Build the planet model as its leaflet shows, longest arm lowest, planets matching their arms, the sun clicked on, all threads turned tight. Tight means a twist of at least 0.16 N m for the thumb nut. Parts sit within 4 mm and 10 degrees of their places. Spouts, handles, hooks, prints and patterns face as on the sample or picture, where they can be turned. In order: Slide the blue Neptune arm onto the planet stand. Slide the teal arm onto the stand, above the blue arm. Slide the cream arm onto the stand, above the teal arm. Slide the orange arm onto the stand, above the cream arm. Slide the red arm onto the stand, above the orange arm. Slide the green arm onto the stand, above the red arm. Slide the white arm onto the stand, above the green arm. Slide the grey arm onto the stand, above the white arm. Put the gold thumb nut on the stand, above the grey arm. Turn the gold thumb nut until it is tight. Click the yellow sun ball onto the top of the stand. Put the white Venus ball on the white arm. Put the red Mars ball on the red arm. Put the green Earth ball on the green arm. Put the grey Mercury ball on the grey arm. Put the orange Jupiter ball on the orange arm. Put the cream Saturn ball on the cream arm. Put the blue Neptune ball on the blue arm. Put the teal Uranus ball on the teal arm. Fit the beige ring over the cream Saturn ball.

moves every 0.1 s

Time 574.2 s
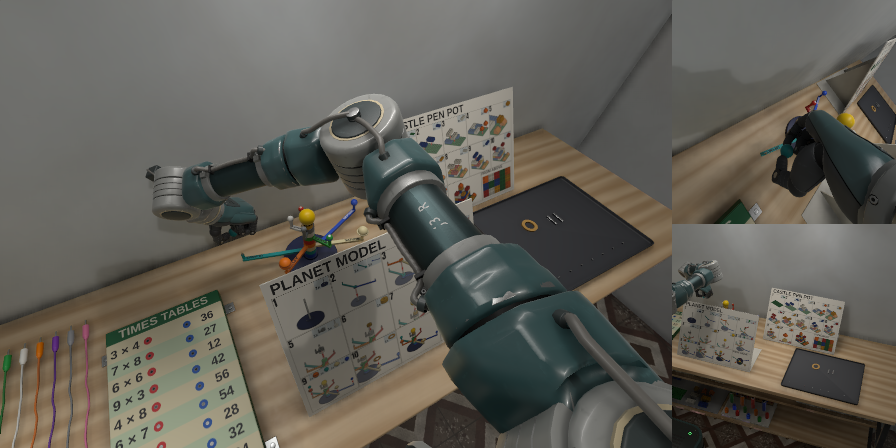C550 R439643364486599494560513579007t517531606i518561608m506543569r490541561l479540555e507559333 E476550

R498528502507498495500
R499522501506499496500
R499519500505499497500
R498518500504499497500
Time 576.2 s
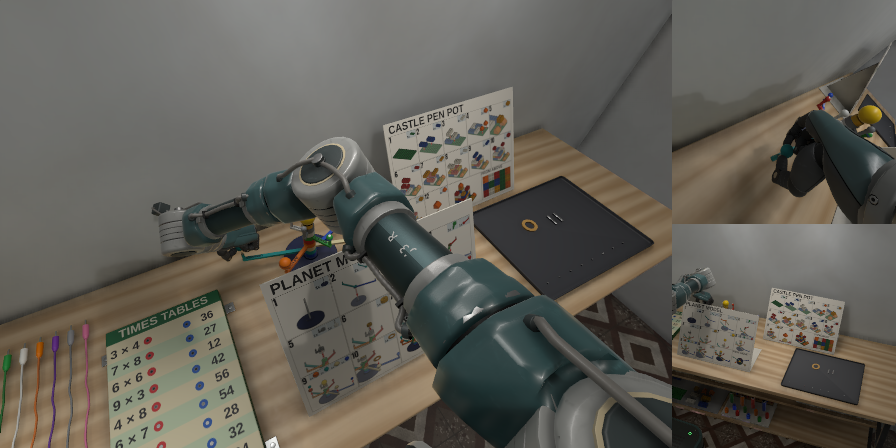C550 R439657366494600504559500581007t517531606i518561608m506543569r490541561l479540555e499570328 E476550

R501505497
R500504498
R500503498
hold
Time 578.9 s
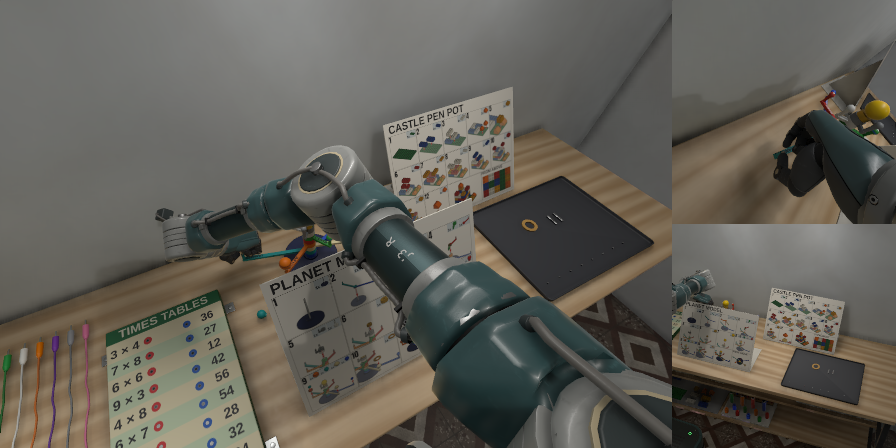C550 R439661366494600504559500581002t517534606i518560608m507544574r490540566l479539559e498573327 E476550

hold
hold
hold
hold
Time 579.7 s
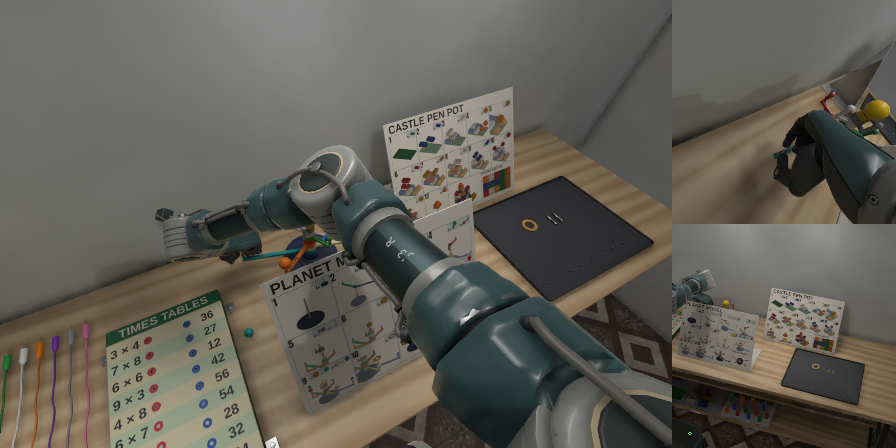C550 R439661366494600504559500581003t517534606i518560608m507544574r490540566l479540560e498573327 E476550

hold
hold
Rt500495500i499505500
R499497499t500490501i499509500
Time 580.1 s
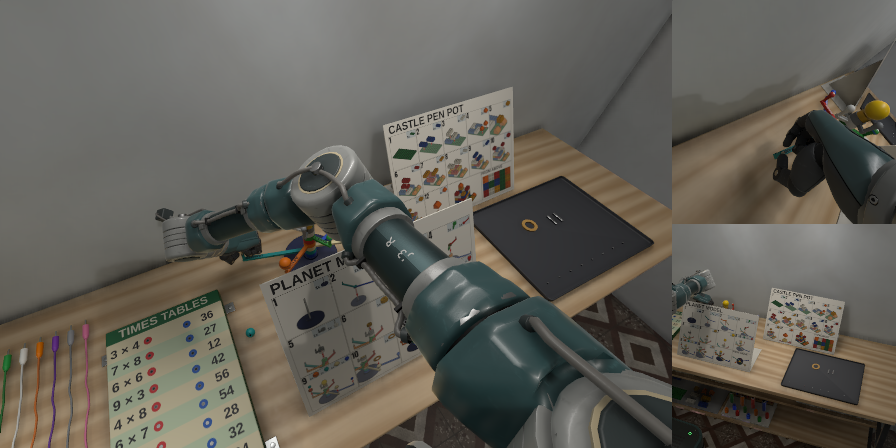C550 R439661366494600504559500581007t517531606i518562608m507544574r490540566l479540560e498573327 E476550

R499491499
R500484498t500495500
R500481497500499500500i500502500
R500482496499498499500
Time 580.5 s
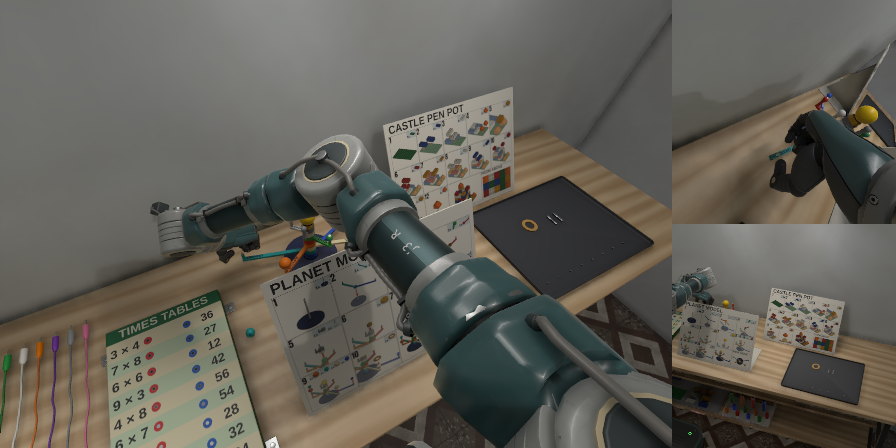C550 R439655365494600504558500581017t517525607i517569608m507544574r490540566l479540560e500570328 E476550

R500484496497495498500
R500484496496491497500
R499483494495487496500e507484505
R499481493494485495500e506483505
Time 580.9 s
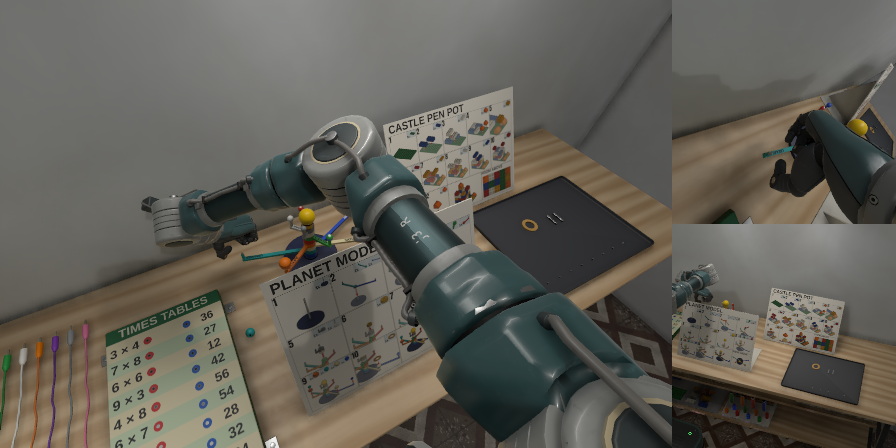C550 R439648363498600498547502588017t517525606i517569608m507544574r490540566l479540560e502564330 E476550

R499484493495486496500e504487504
R499489494496490497500e503491502
R499494496498495498500
hold
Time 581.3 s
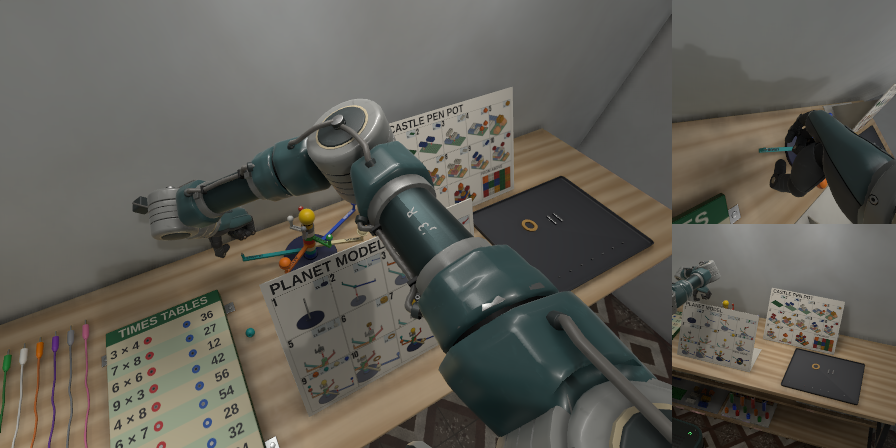C550 R439645362503600494536505593017t517525606i517569608m507544574r490540566l479540560e504560331 E476550

hold
hold
E506502
E525506
E553512
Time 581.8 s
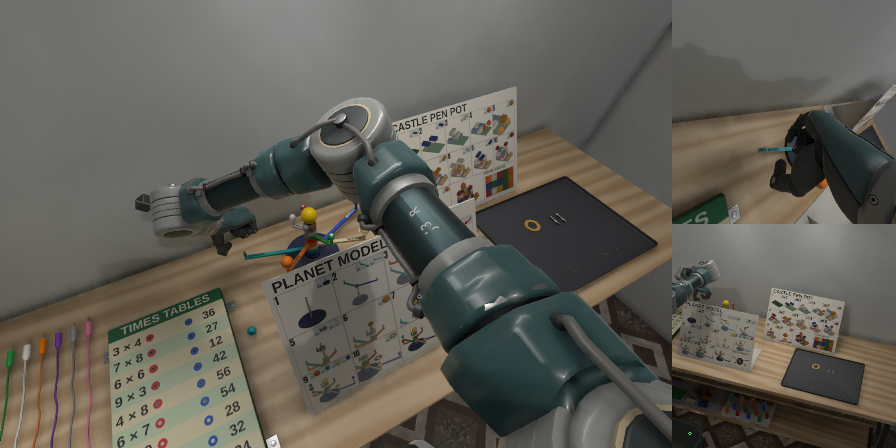C550 R442644363503600493538505592017t517525606i517569608m507544574r490540566l479540560e506560331 E477550

E587519
E618525
E644531
E661535
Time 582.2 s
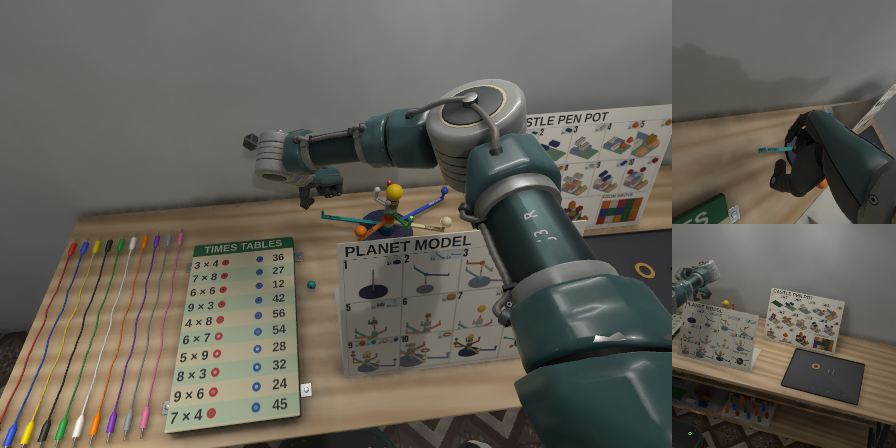C555 R497643376500600493572505570017t517525606i517569608m507544574r490540566l479540560e543558321 E500555

E669537
E667537
E656534
E635530
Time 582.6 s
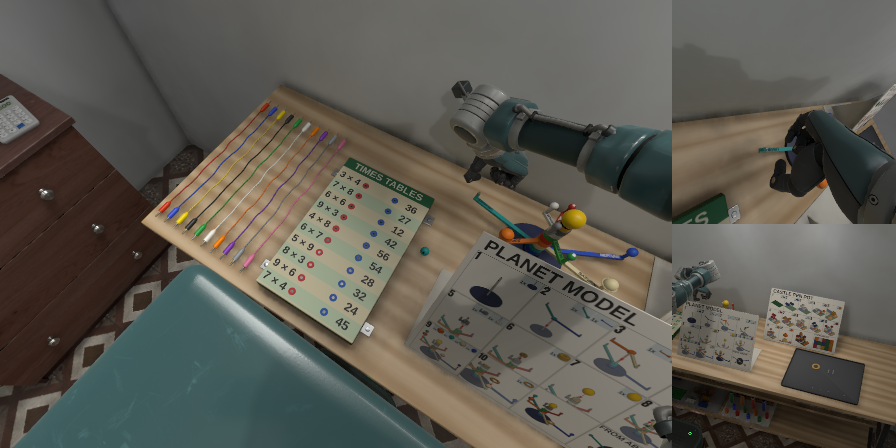C564 R585641347496600495599505509017t517525606i517569608m507544574r490540566l479540560e587556276 E539564

E607523
E573516
hold
hold
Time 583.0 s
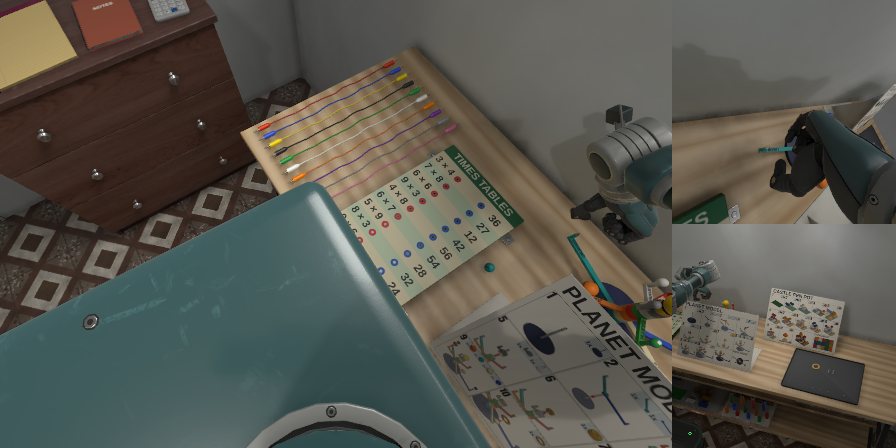C568 R619640309494600497596505472017t517525606i517569608m507544574r490540566l479540560e594556242 E561569

hold
hold
hold
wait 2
E493499
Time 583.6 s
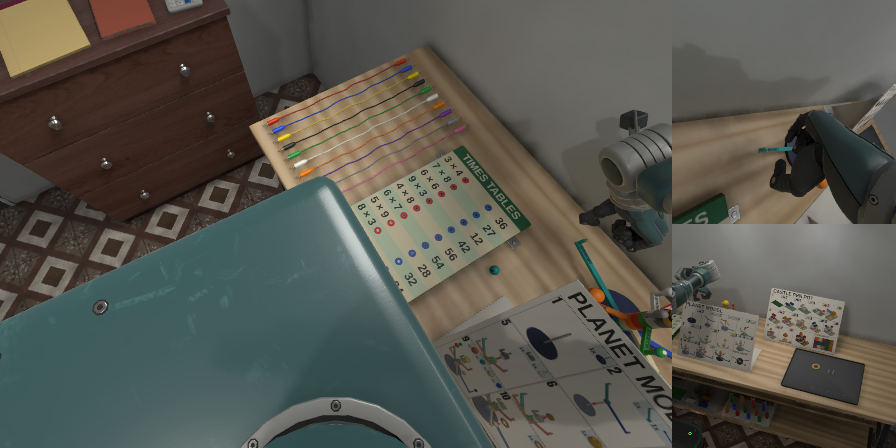C569 R621640306494600497595505470017t517525606i517569608m507544574r490540566l479540560e594556240 E562569

E475496
E447491
E414485
E382480
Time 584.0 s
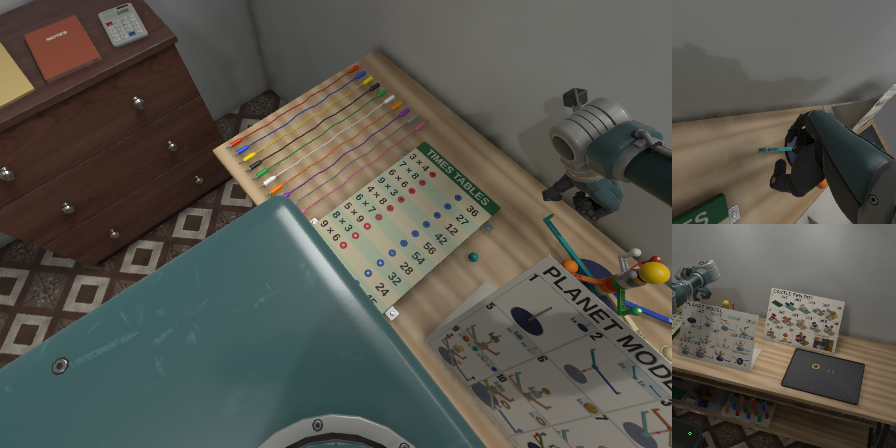C567 R603641331495600495599505491017t517525606i517569608m507544574r490540566l479540560e592556260 E550567

E357476
E339473
E330471
E330471
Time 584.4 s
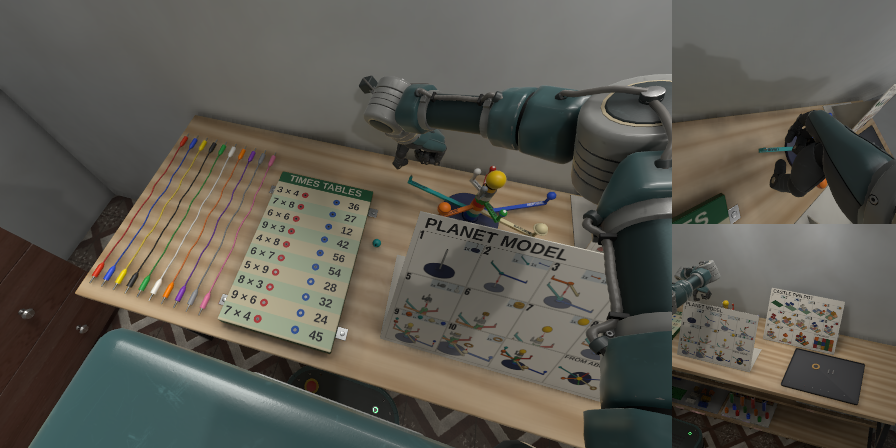C561 R527642374498600493585505552017t517525606i517569608m507544574r490540566l479540560e561557311 E513560

E340473
E360477
E387481
E421487
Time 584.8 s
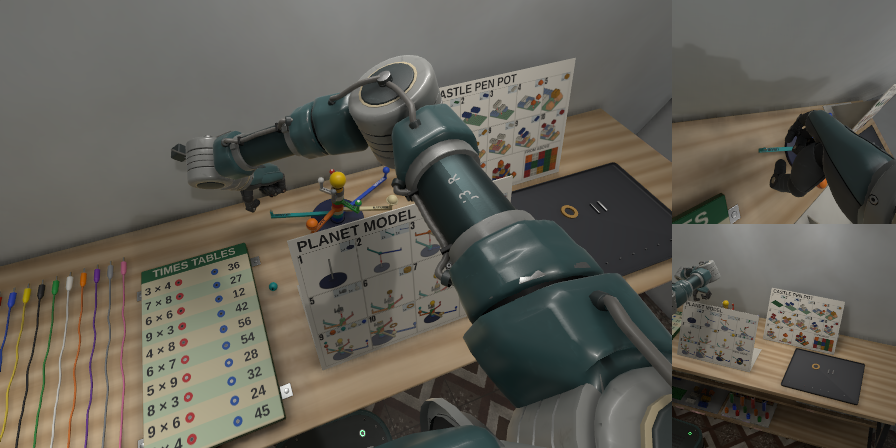C555 R449643367502600493543505590017t517525606i517569608m507544574r490540566l479540560e511558332 E480555

hold
hold
hold
hold
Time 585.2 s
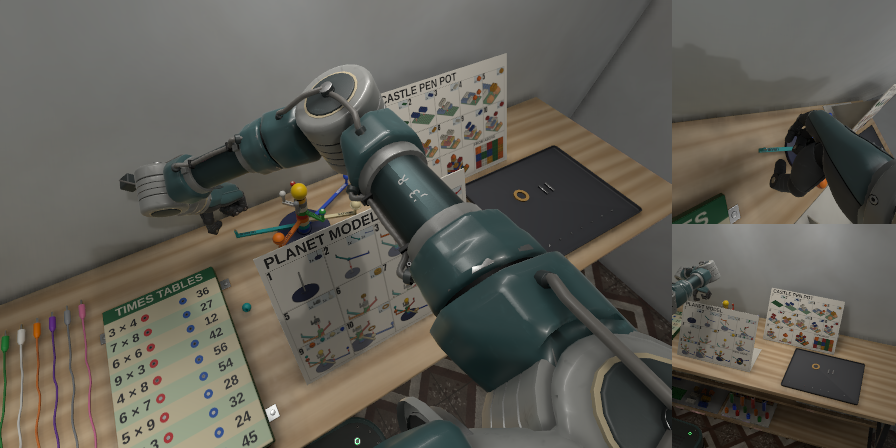C554 R435643361503600494533505594017t517525606i517569608m507544574r490540566l479540560e501559332 E474554

hold
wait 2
B500502500
B500509500
B499521500
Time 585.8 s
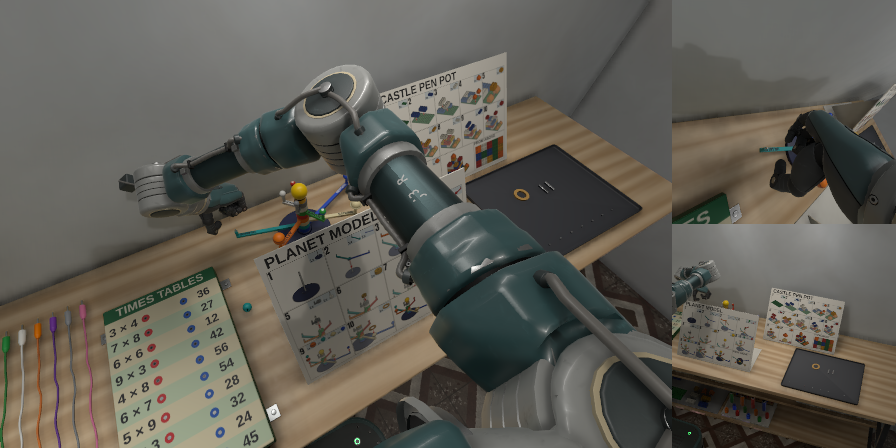C554 R434643361503600494533505594017t517525606i517569608m507544574r490540566l479540560e500559332 E474554

B498536500
B498548500
B498557501
B498562501
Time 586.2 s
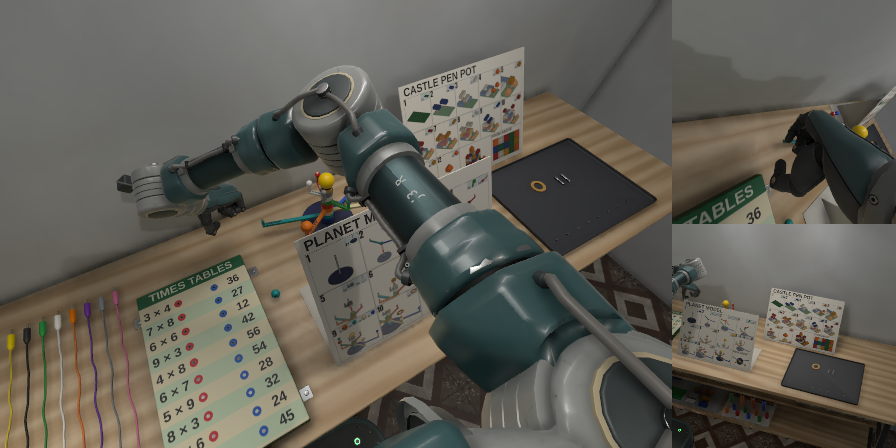C554 R434643360503600494533505594017t517525606i517569608m507544574r490540566l479540560e503559334 E474554

B497564500
B497563500
B497558500
B498551500
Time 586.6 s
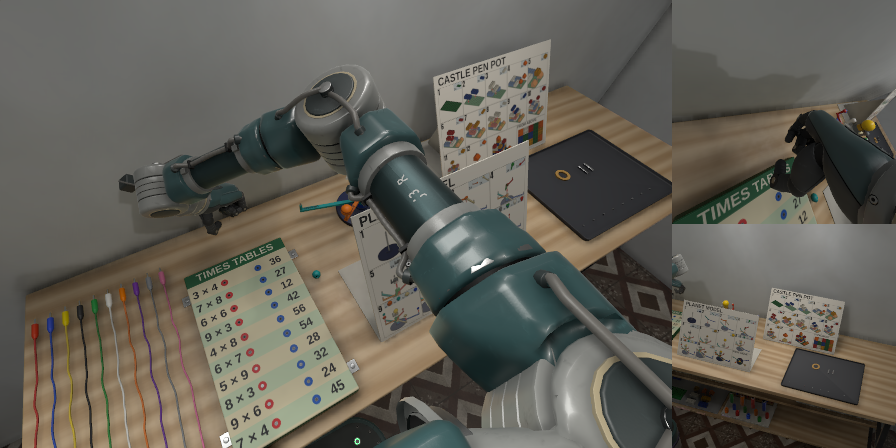C554 R435643361503600494533505594017t517525606i517569608m507544574r490540566l479540560e504559334 E474554

B499542500
B499530500
B499517500
hold
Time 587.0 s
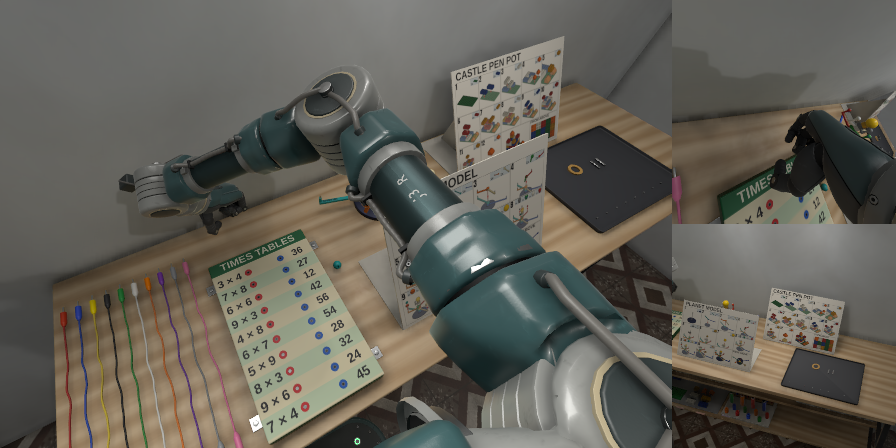C554 R435644361504600494533505594017t517525606i517569608m507544574r490540566l479540560e502559333 E474554

hold
hold
hold
hold
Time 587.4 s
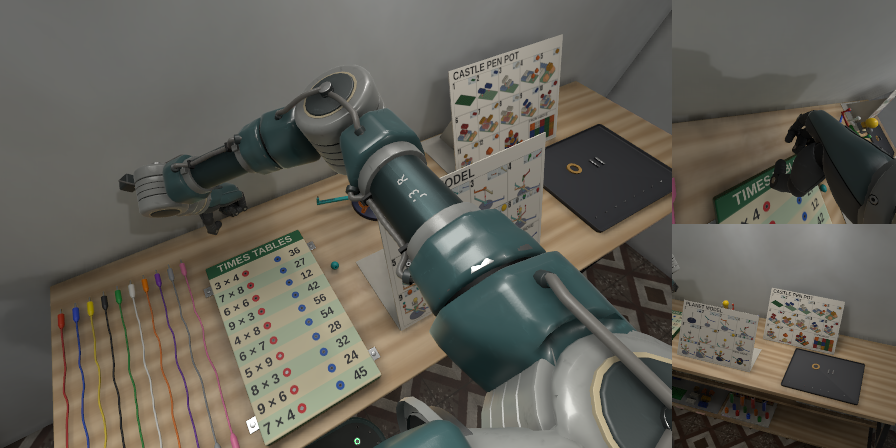C554 R435643361503600494533505594017t517525606i517569608m507544574r490540566l479540560e500559332 E474554

hold
hold
hold
hold
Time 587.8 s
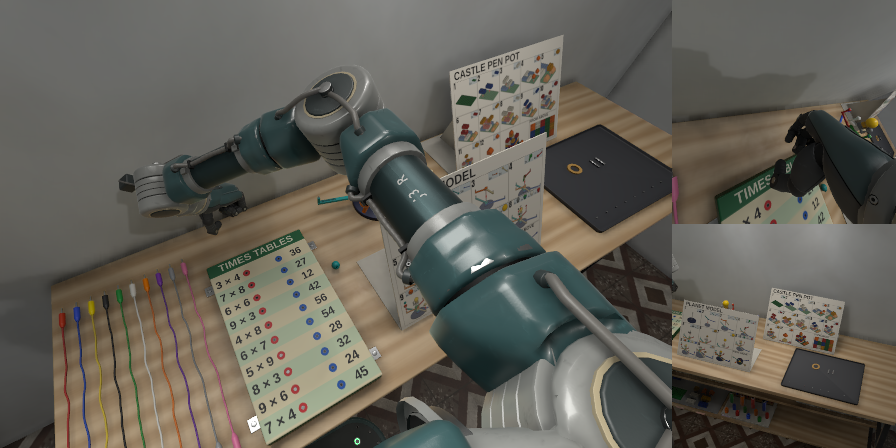C554 R435643361503600494533505594017t517525606i517569608m507544574r490540566l479540560e501559332 E474554

Re501508500
R499499498e509522501
R499500498e512532500
R499500498e512538497
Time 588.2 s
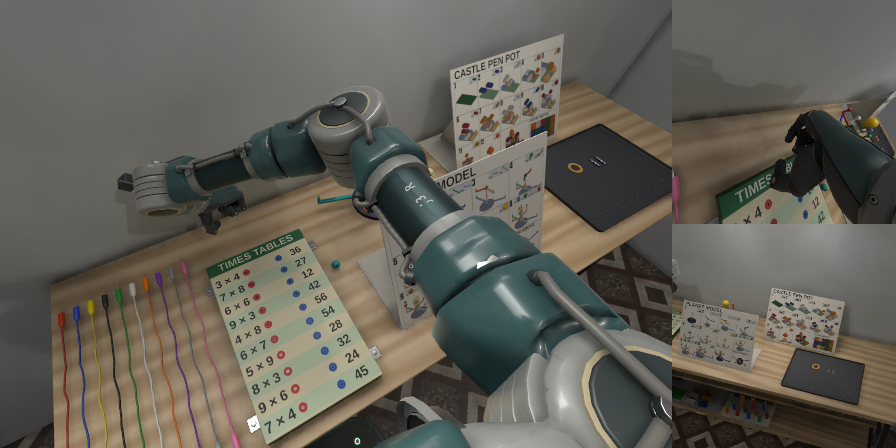C554 R435643361503600493533505594017t517525606i517569608m507544574r490540566l479540560e503565333 E474554

Re510538494
Re508537492
R499500498e506536490
Re504535488
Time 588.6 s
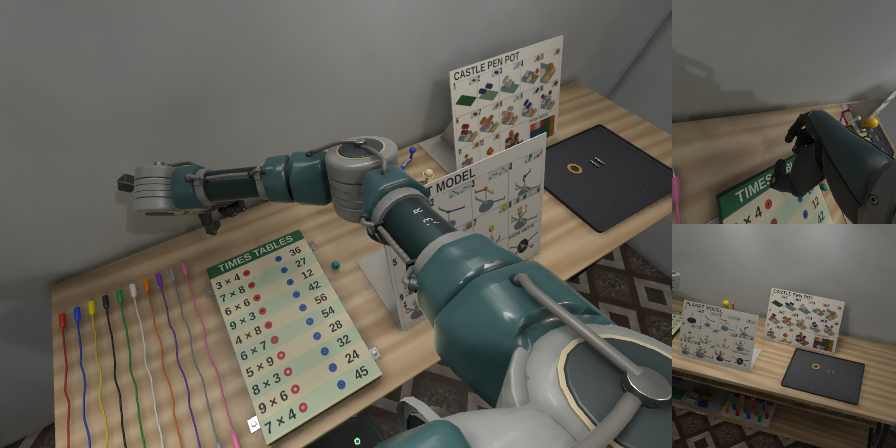C554 R435643361503600493534505594017t517525606i517569608m507544574r490540566l479540560e507580330 E474554

Re502534486
R499499499e500533483
R498499499501499500500e497532481
Re496530480
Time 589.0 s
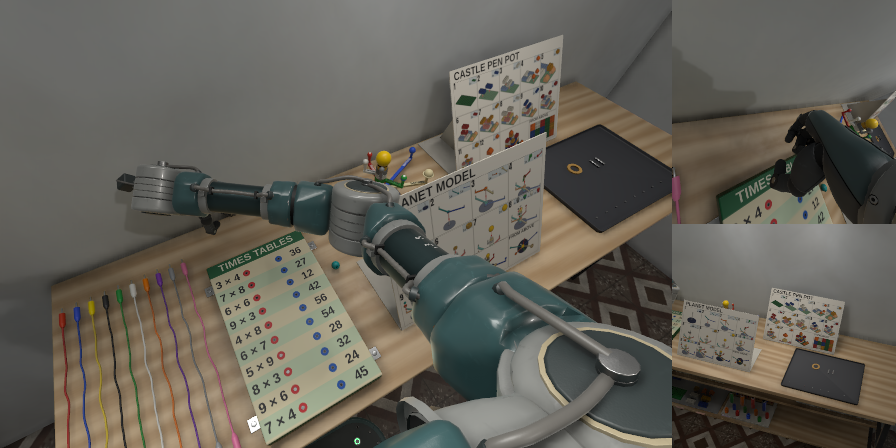C554 R434643361503600493533505594017t517525606i517569608m507544574r490540566l479540560e507593324 E474554

R499500498e494529479
R499499498e492527477
Re490525475
Re488522474
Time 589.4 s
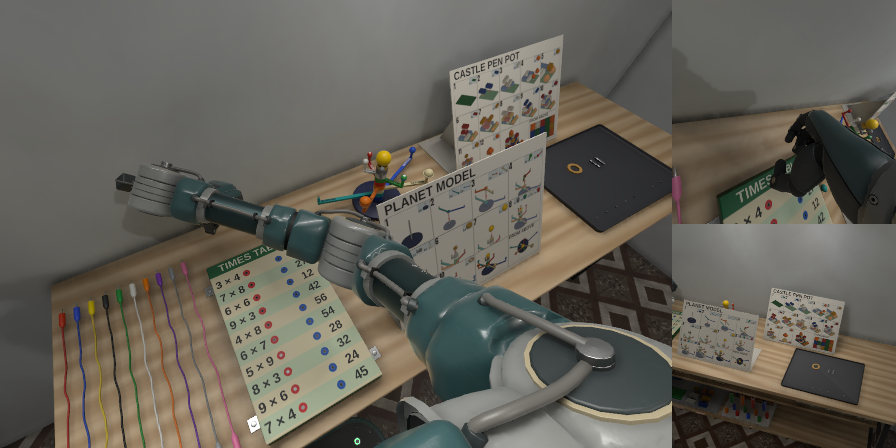C554 R435643361503600493533505594017t517525606i517569608m507544574r490540566l479540560e505604315 E474554

Re488519476
hold
hold
hold
hold
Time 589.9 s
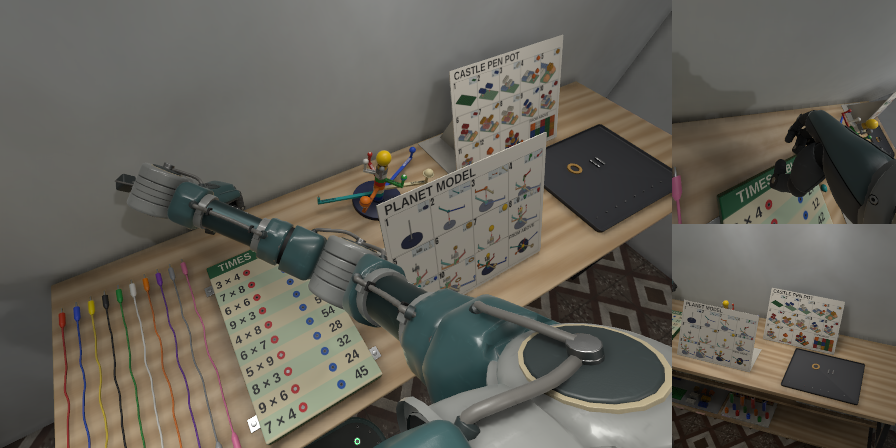C554 R435643361504600494533505594017t517525606i517569608m507544574r490540566l479540560e502609309 E474554

R506501496500498501500t500503500i500497500
R513504492500494501500t500505500i500495500
R524508487499490501500i500495500
R531510483499486501500t500503500i501495500
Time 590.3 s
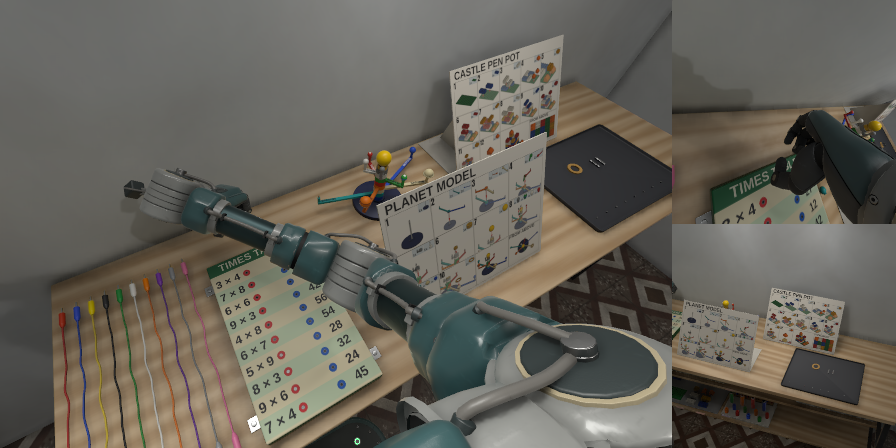C554 R439645359503600494526506596011t517529607i517565608m507544574r490540566l479540560e509613309 E474554

R537513480498483500500i501496500
R540514478498481500500t500502500
R540514478498481501500t500502500
R540514478498482501500t500499499i500498499
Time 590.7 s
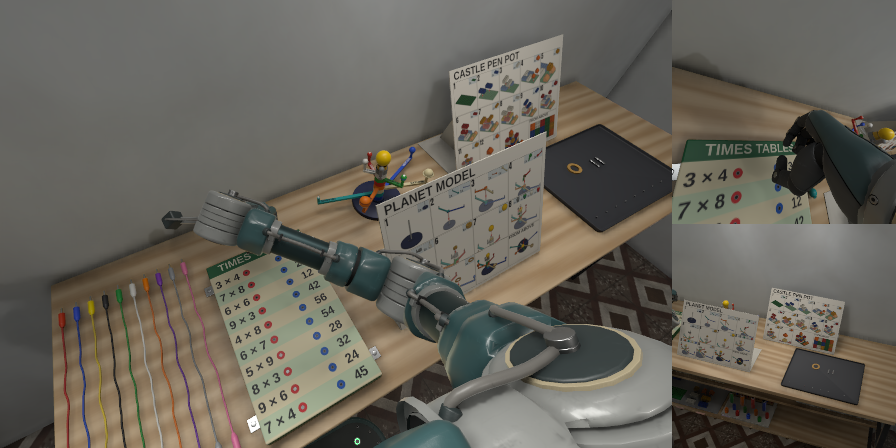C554 R455650351504600493502507600006t517531607i518561608m507544574r490540566l479540560e531620306 E474554

R540514479497482500500t500502498i500496498m500500499r500500498l500500499
R539514480497482500500t500500499i499500500m500500501r500499500l500499500
R536513484498483500500t500502500i500499500m499500500r500500499l500500499
R532511489499485500500t500501501i500502501m500500501r500500501l500500501
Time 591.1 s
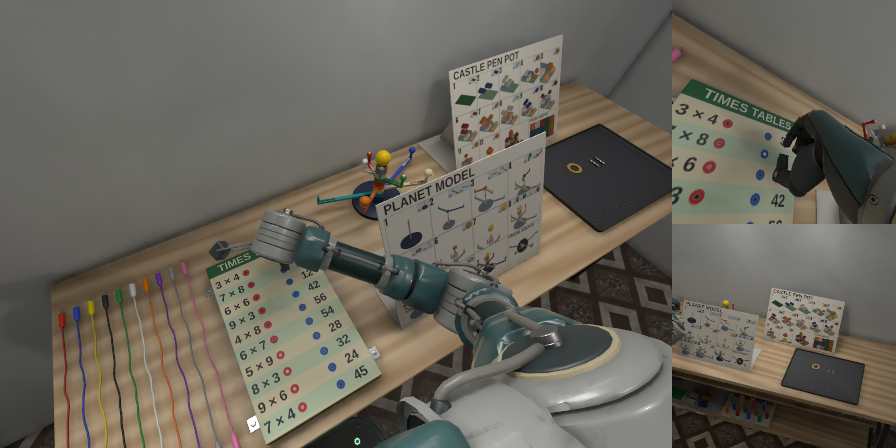C554 R470656344505599491477510597005t517532605i518560607m506544574r490540565l478539559e553620301 E474554

R527509494501488498500
R524508498504490496500
R523508501507490494500e525487500
R524508503508490493500e525486501
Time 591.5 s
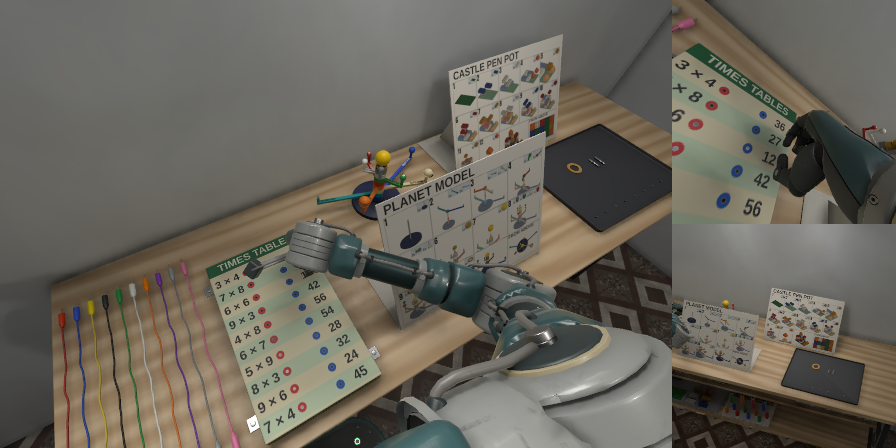C554 R480660343511599497463507593004t517533606i518561608m507544574r490540566l478539560e565616300 E474554

R524509505508490493500
R523509506508491494500
R519507506507492495500
R515504503505494497500
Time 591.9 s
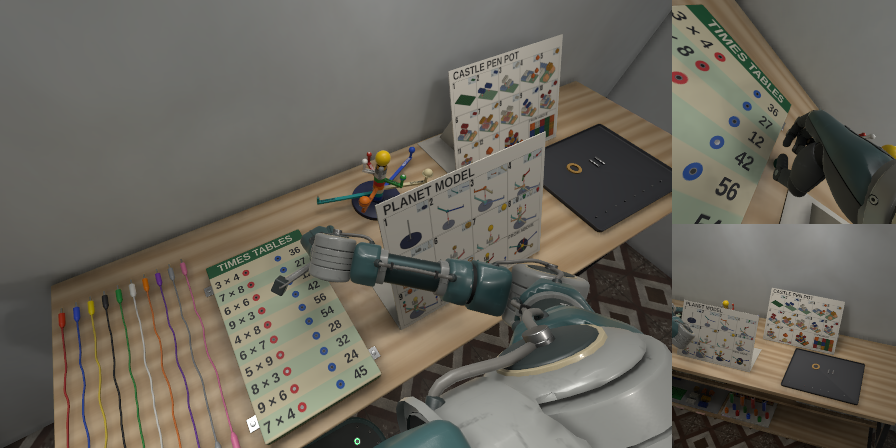C554 R490663346519598509452501588004t517533606i518561608m507544574r490540566l478539560e574612299 E474554

R508502501503497498500
hold
hold
hold
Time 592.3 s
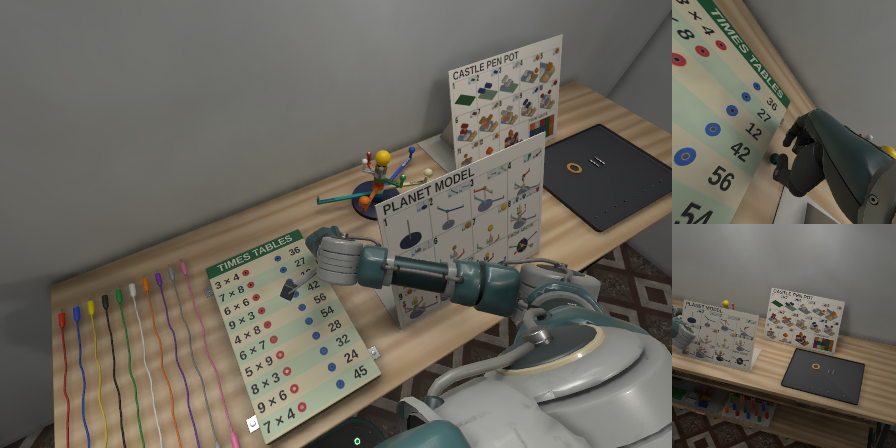C554 R492664347521597513449500586004t517533606i518561608m507544574r490540566l478539560e576611299 E474554

hold
hold
R500503500
R501508500
R502511500
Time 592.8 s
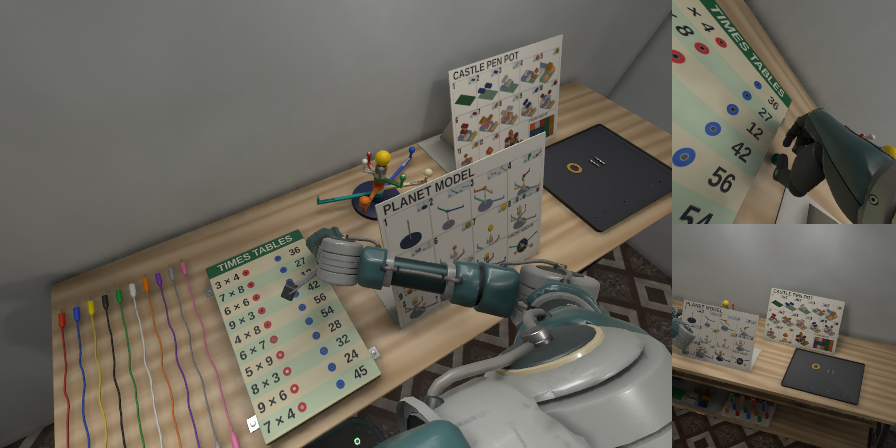C554 R492666347521597512449500586004t517533606i518561608m507544574r490540566l478539560e576611298 E474554

R502511500
R502510500
R502510500
hold
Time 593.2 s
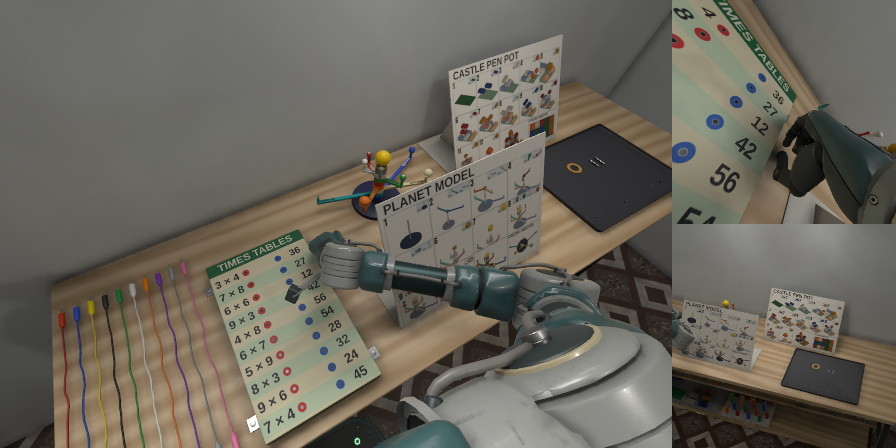C554 R493670348521597512449500586004t517533606i518561608m507544574r490540566l478539560e576612297 E474554

hold
hold
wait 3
R500503499
R500506499
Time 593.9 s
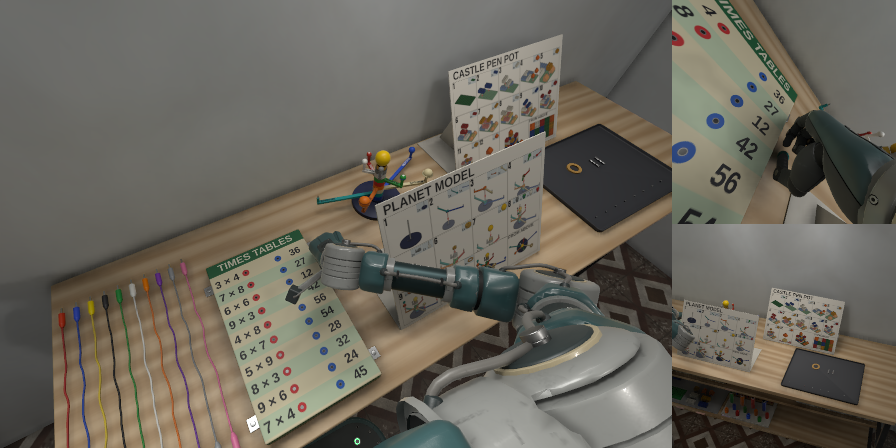C554 R493671348521597512449500586004t517533606i518561608m507544574r490540566l478539560e576612297 E474554

R500508498
R500507499
R500507498
R500506499
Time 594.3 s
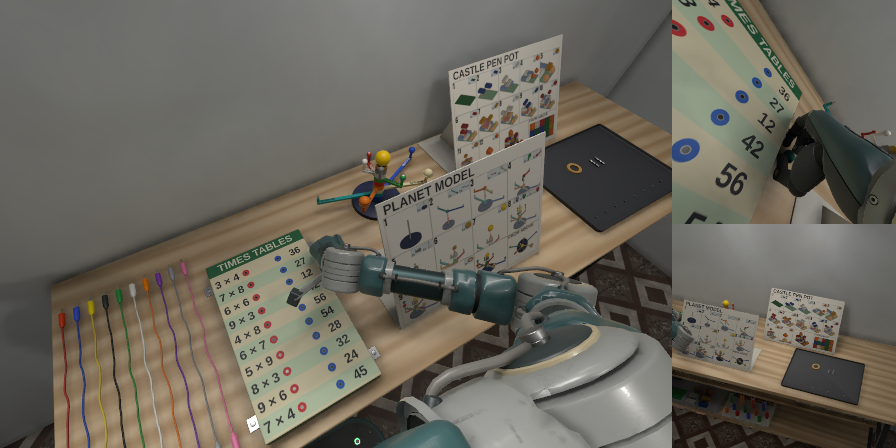C554 R494674348521597512449500586004t517533606i518561608m507544574r490540566l478539560e575613296 E474554

R501504499
R502502500
R502501500
R502500501
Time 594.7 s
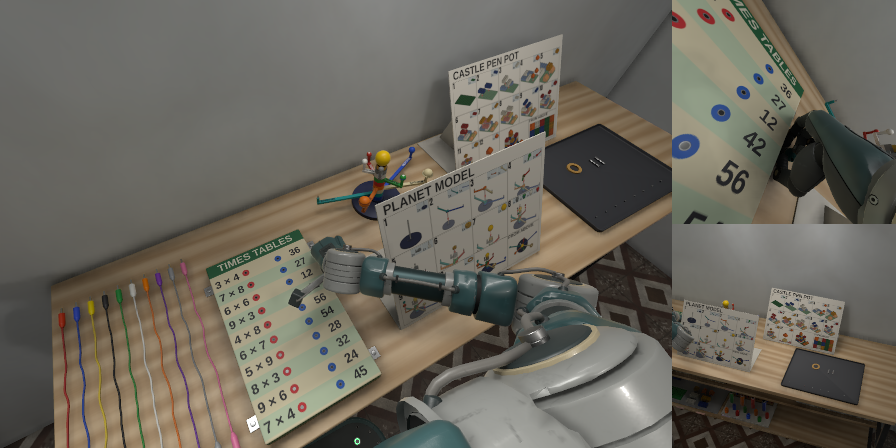C554 R494675348521597512449500586004t517533606i518561608m507544574r490540566l478539560e575613296 E474554

R502499501
R502499502
R502499502
R502499502
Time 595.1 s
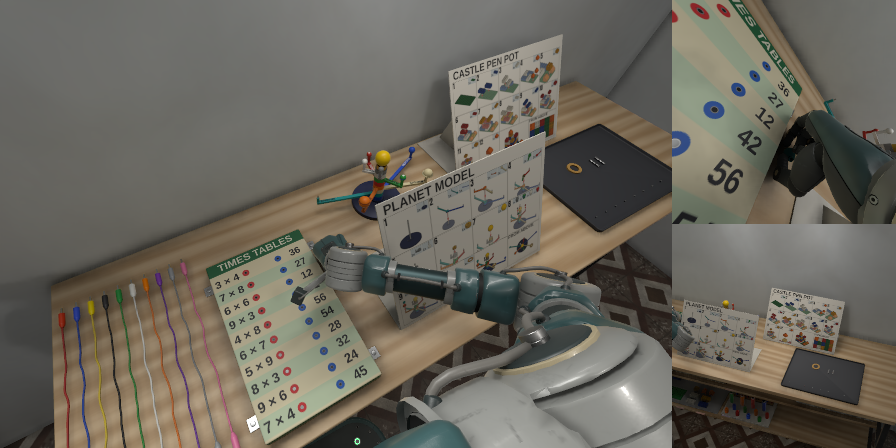C554 R495675349521597512449500586004t517533606i518561608m507544574r490540566l478539560e576612296 E474554

R502499502
R501499502
R501499502
R502500502
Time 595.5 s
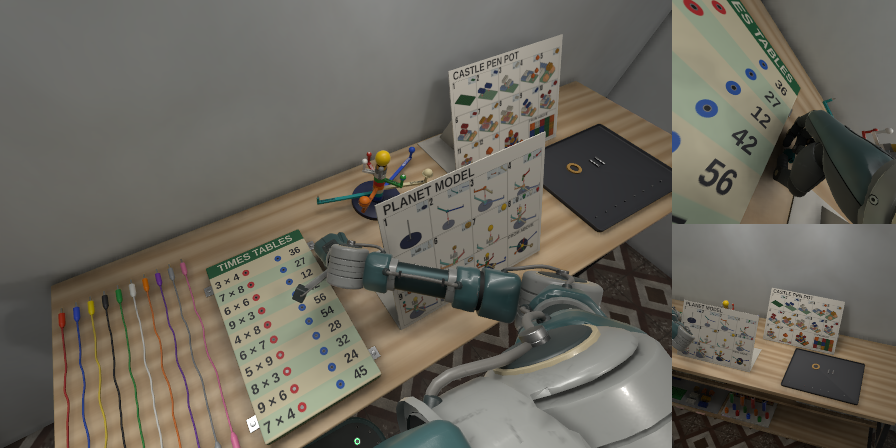C554 R496675350521597512449500586004t517533606i518561608m507544574r490540566l478539560e576612296 E474554

R502500502
R502500502
R501499502
R501499501
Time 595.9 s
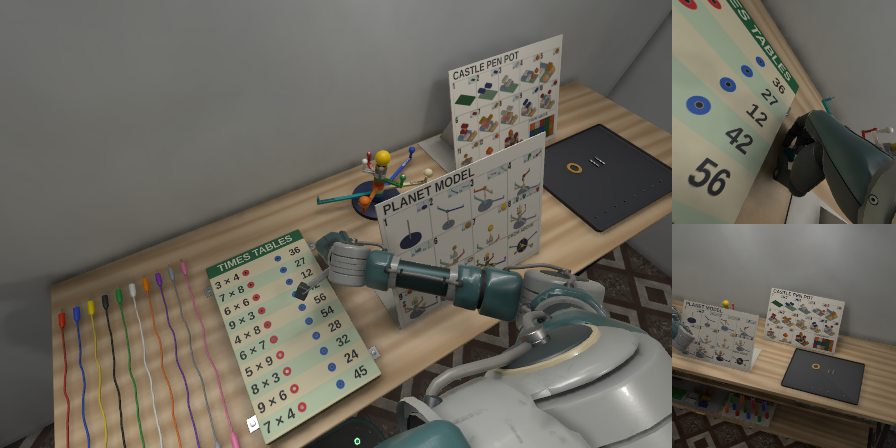C554 R497675351521597512449500586004t517533606i518561608m507544574r490540566l478539560e577611297 E474554

hold
hold
hold
hold
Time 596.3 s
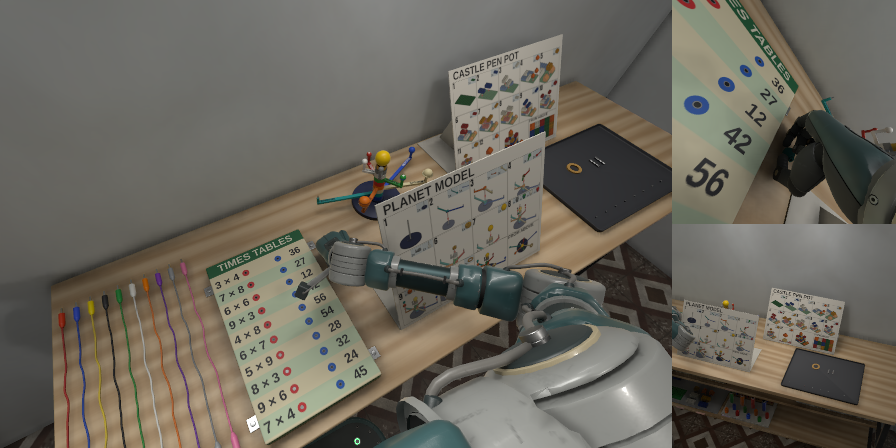C554 R497675352521597513449500586004t517533606i518561608m507544574r490540566l478539560e577611297 E474554

R501500500
R502500502
hold
R501499502
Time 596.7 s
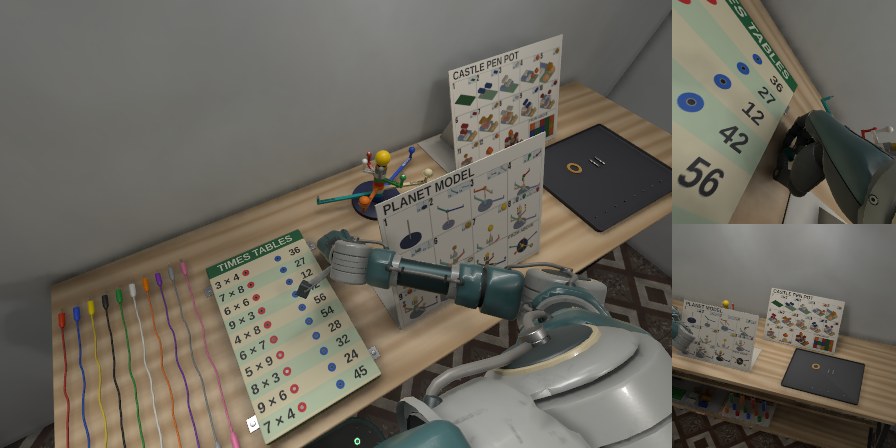C554 R497675352521597512449500586004t517533606i518561608m507544574r490540566l478539560e577611297 E474554

hold
R501499500
hold
hold
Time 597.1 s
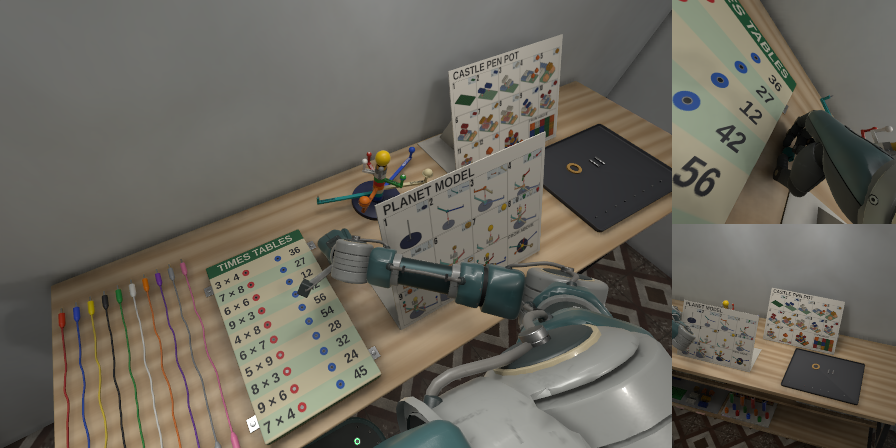C554 R498675353521597512449500586004t517533606i518561608m507544574r490540566l478539560e577610297 E474554

hold
hold
R499499499501506499500t500494501i499506500
R498499499502512498500t499490500i498511500
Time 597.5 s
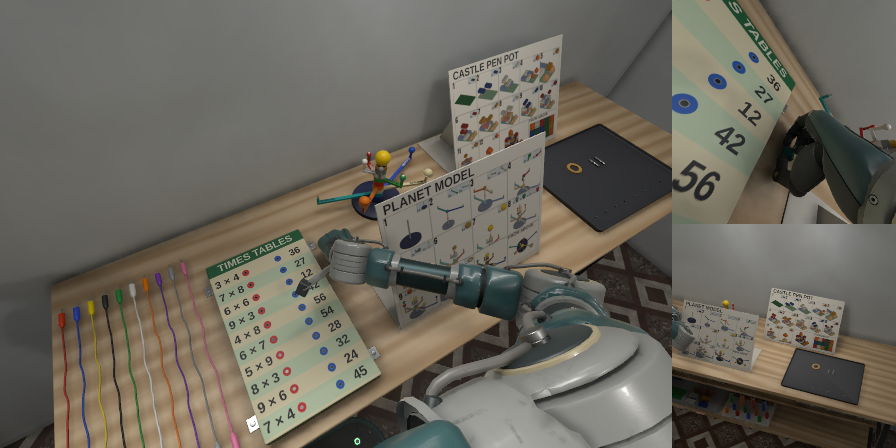C554 R498674353522597512454500589009t517530607i518564608m507544574r490540566l478539560e577611297 E474554

R497499499502515497500t499490500e484512499
R498500500501515497500
R499499501501516497500t500498500
R499499501501516497500
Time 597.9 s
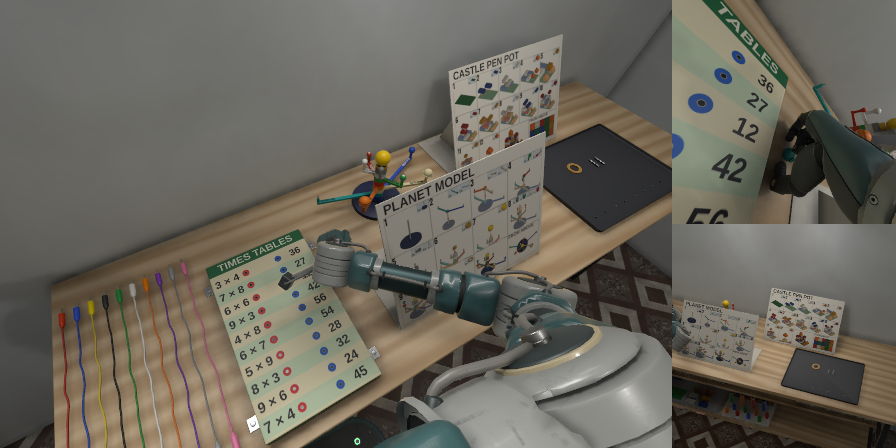C554 R498675353528596508474500597020t517522606i517572608m507544574r490540566l478539560e570616296 E474554

R499499501501516496500
R500500502501515496500
R501500502501515496500
R502500501501515496500
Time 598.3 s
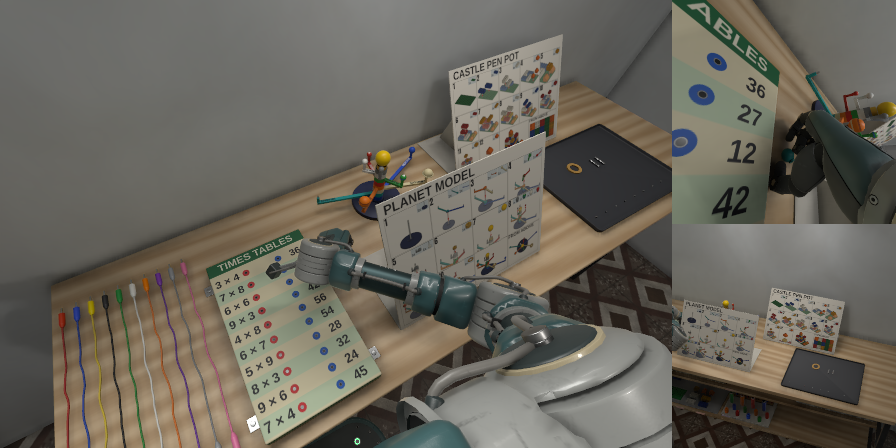C554 R498675354533594502495500600020t517522606i517572608m507544574r490540566l478539560e562620296 E474554

R502500501501516496500
R502500501500515497500
R502499502500509498500
R502499502
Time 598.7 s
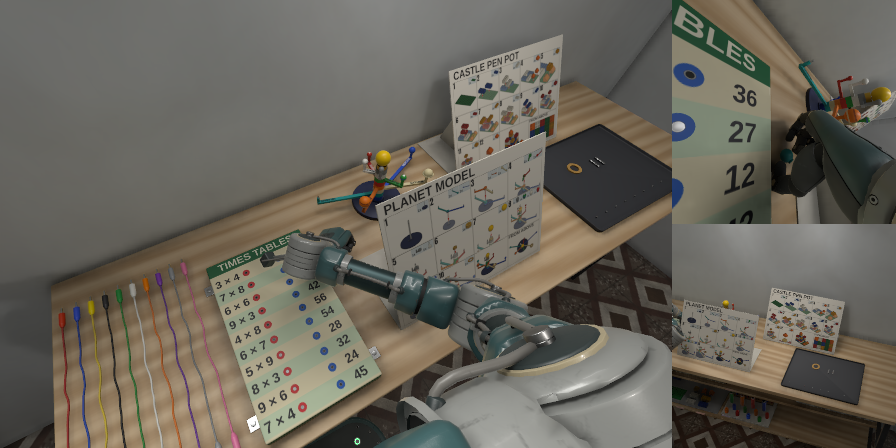C554 R500675354537593496511500599020t517522606i517572608m507544574r490540566l478539560e556623296 E474554

R502500503
R501500503500500500500
R500499503
R500499502
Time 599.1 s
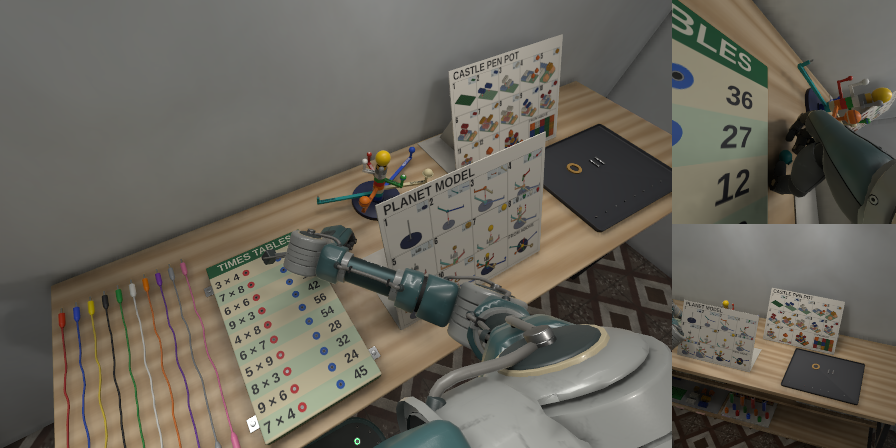C554 R500675356537593496511500599020t517522606i517572608m507544574r490540566l478539560e555623296 E474554

R500499502
R501499503
hold
R501500501
